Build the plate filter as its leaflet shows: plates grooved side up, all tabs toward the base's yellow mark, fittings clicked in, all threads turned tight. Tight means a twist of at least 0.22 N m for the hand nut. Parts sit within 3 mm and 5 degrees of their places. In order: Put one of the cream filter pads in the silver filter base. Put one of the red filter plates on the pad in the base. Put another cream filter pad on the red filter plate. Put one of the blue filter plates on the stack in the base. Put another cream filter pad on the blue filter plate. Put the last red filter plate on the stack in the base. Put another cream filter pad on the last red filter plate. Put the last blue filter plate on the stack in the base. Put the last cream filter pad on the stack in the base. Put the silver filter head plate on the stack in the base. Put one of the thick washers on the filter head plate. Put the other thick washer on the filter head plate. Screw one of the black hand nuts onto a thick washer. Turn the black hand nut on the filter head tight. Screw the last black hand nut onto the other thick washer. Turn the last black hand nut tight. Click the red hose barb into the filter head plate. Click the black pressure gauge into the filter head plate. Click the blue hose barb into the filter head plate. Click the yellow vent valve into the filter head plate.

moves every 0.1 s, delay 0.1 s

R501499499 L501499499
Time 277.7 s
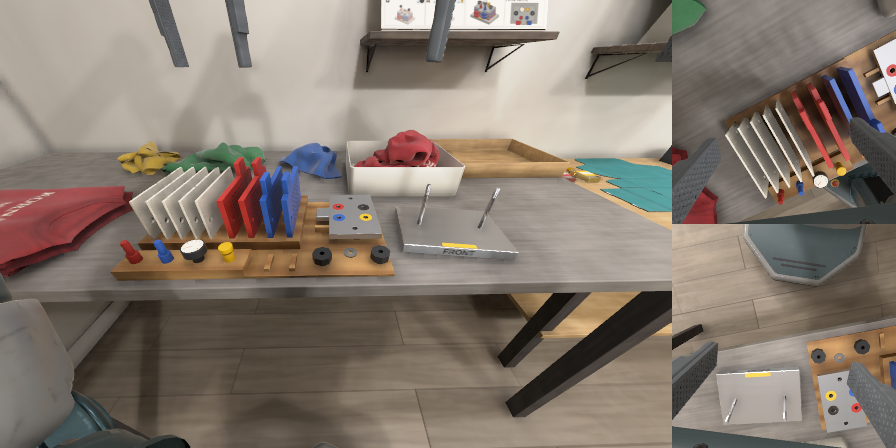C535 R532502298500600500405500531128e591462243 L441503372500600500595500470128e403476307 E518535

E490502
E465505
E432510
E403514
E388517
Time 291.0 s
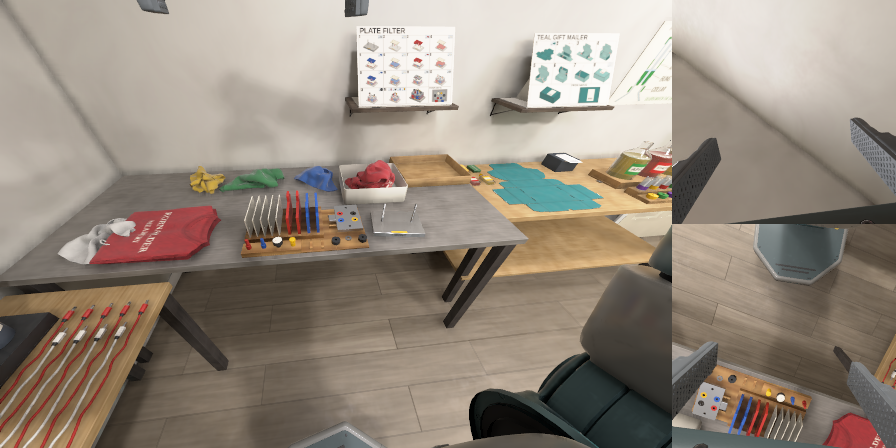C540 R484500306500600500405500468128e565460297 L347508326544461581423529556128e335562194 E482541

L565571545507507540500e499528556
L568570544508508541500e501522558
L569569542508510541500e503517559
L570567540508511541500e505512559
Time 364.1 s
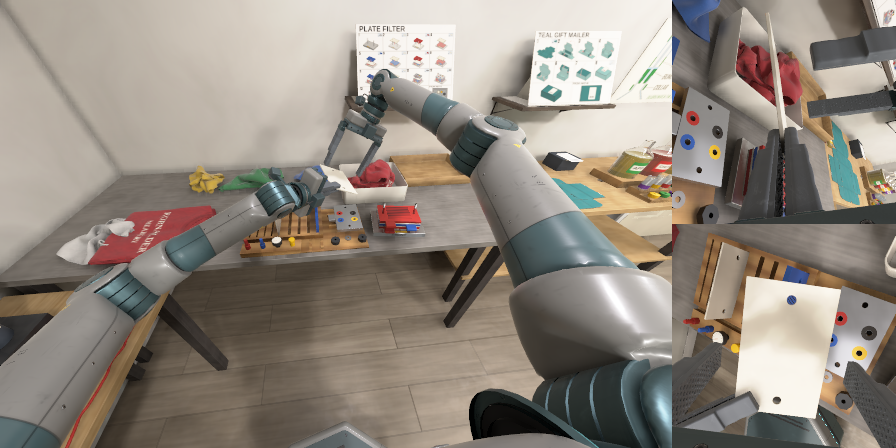C541 R501594425456589489584545529120e570546357 L497599408551535579543410511003e397595304 E482541

hold
R500498497 L500498498
hold
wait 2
R496504497
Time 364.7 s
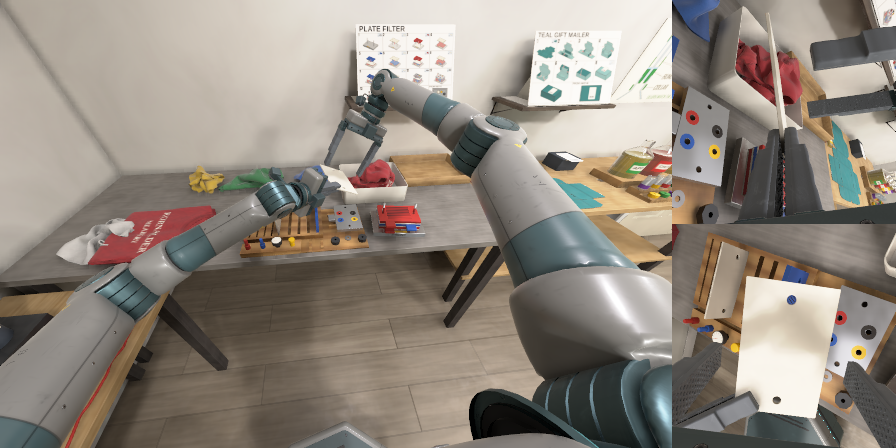C541 R501594425456589489584545529120e570546357 L497599407551535579543411511003e397595304 E482541

R493511496
R489519495499499500500 L500499498
R488523494
R489520495
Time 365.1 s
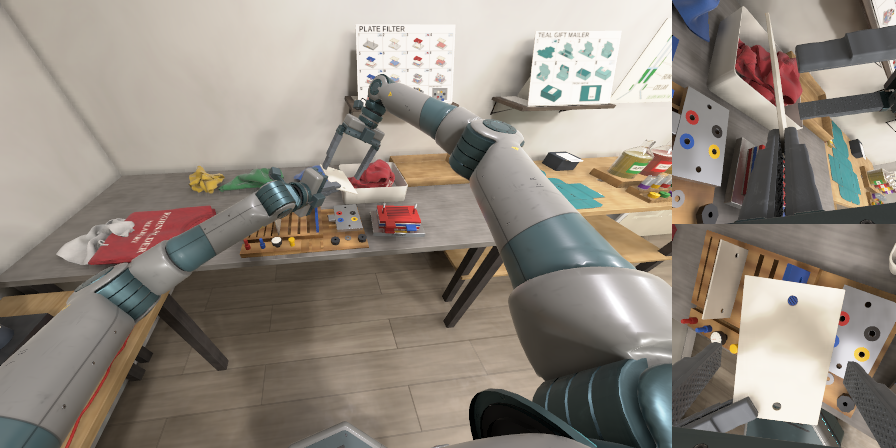C541 R499598424456589488584545529120e570547357 L497599407551535579543411511003e397595304 E482541

R493514496500499500490
hold
hold
hold
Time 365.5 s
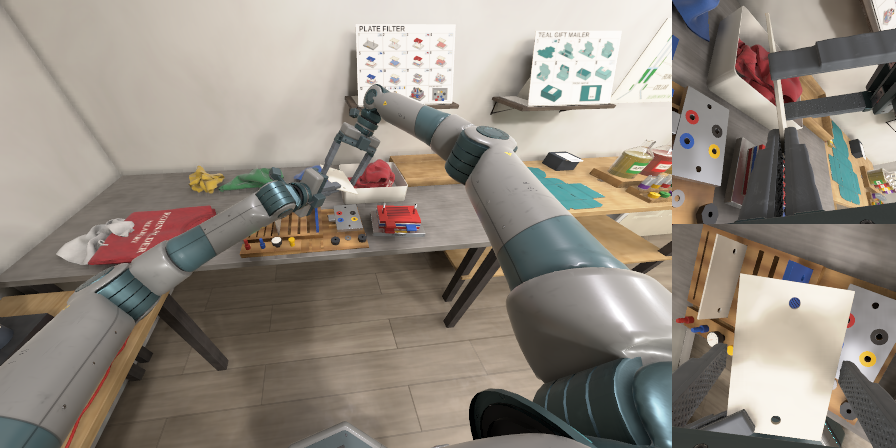C541 R497602423456589487584545530110e569550357 L497599407551535579543411511003e397595304 E482541

R499499498500501500460
R499499498500501500460
R499498498500500500490
R499498498501500499490
R499498498500500499490 L500498499500500500531
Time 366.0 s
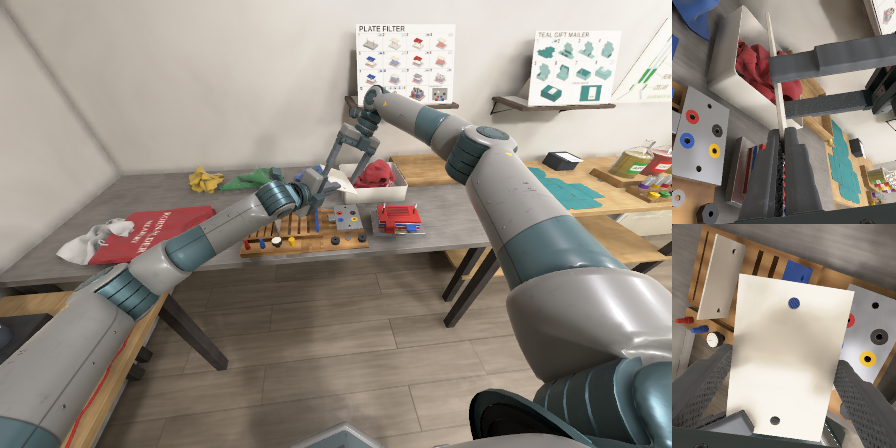C541 R497603423456589487584545530099e569551357 L497599407551535579543411511003e397595304 E482541

hold
hold
L499499499
L498499498
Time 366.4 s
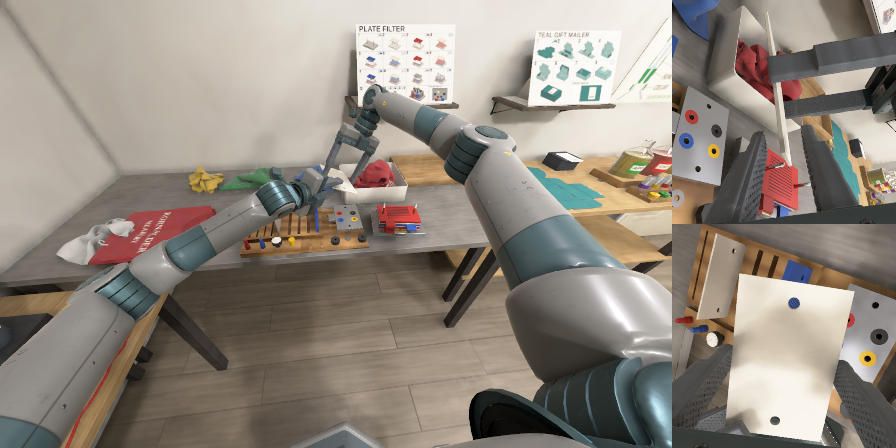C541 R497602423457589487584545530099e568550357 L497599407551535578543411512034e397595304 E482541

L496497494
L493494488
L486490479
R501499498501499500500 L480488471500500501500
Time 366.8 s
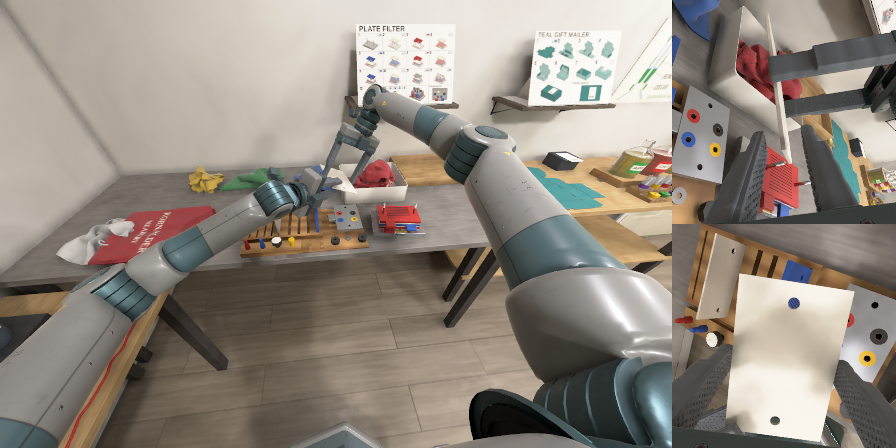C541 R497602423457589487584545530099e568550357 L496598406551535579543411511034e396595303 E482541

R508501498503495499500 L478491469499501506500
R519505498506489497500 L478499474497502512489
R539511498510479494500 L483512485495504522500
R557516498514469491500 L486525496492505531500
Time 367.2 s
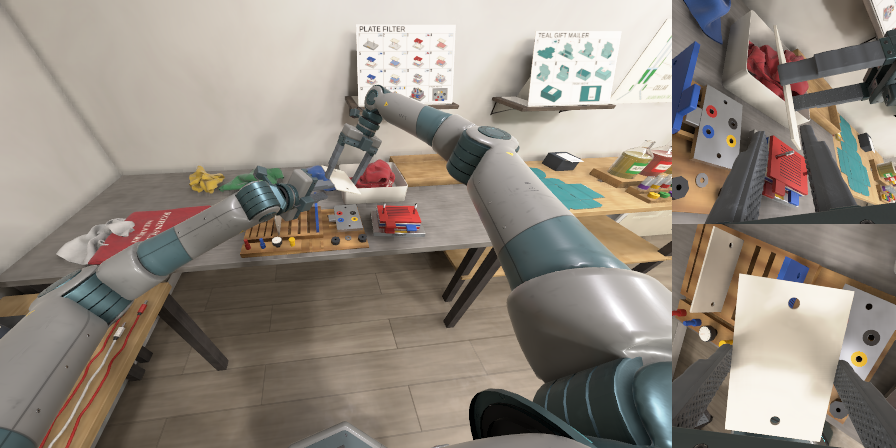C541 R501604424459591488583542537099e570550357 L489596397549540577550414512023e388592300 E482541

R571519497517461489500 L487534503491506537500
R578521498518457488500e536499492 L487537506490506540500
R581522497516454486500 L486538507490506541500
R581521497514453485500 L486536507490506541500
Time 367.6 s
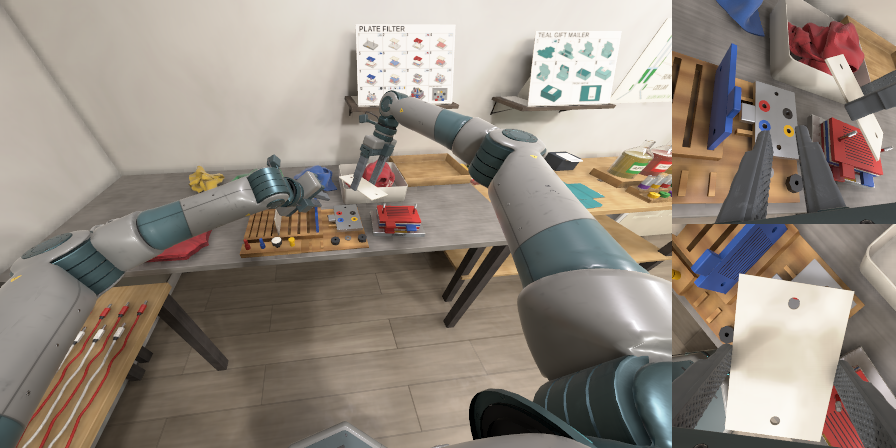C541 R523610424475596492562523575099e580551355 L485608398533564570580442515023e390576306 E482541

R578522497511454485500 L485535507490506541500
R574522498509456485500 L485532507490505538500
R559524499507465488500 L488524505492504531500
R543524499505475491500 L491516503494503523500
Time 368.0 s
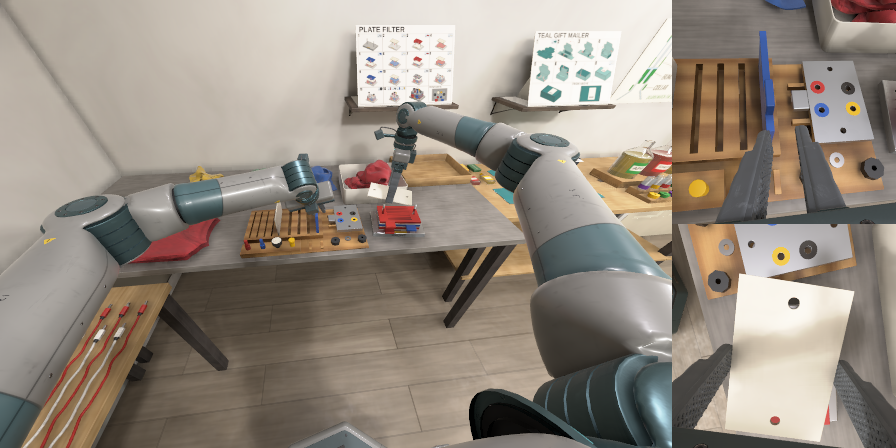C541 R548618424494600497519504598099e592552351 L481620401505580560598484513023e403563314 E482541

R523521499503486495500 L494509501
R509515498
R502509499 L497501499500500502500
hold
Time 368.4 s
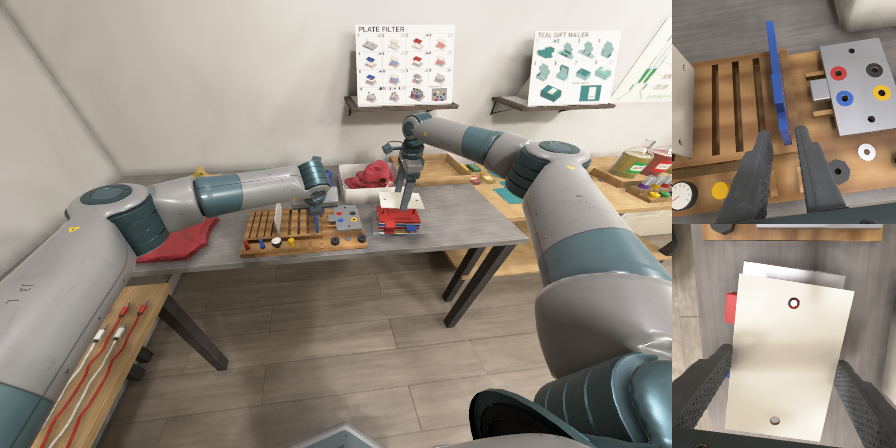C541 R556625424500600500502500600099e597554349 L479623402494582557599500511023e412560316 E482541

hold
R500499498
hold
hold
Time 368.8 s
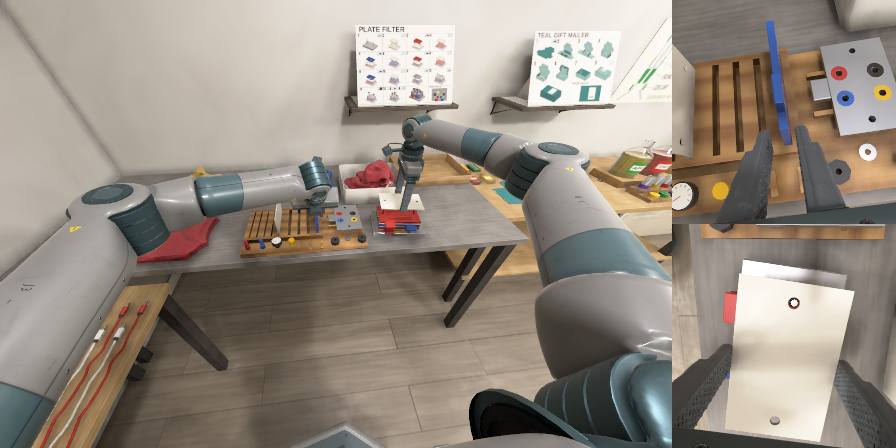C541 R556626424500600500502500600099e598555349 L479623402493582557599500511023e412560317 E482541

hold
hold
R498498499
L499499499
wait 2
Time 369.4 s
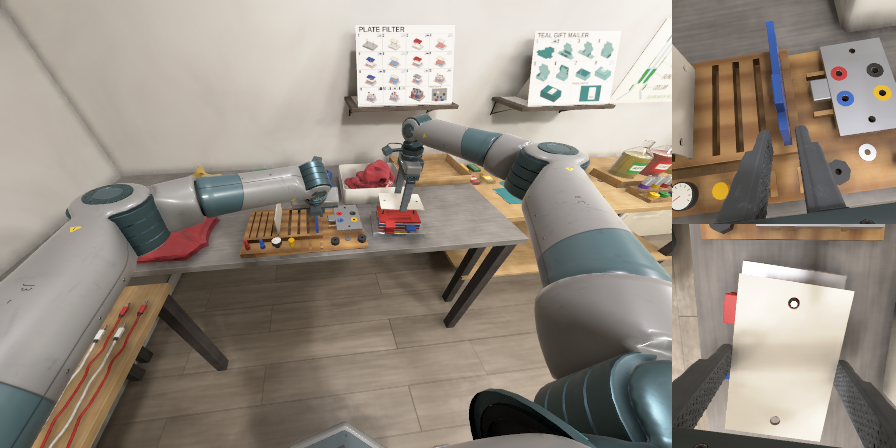C541 R556626424500600500502500600099e598555349 L479623402493582557599500511023e412560317 E482541

hold
R500500499500499499500 L499505503
R501503499 L498512507
R501506499 L498520513
R501509499 L497525516500499500500
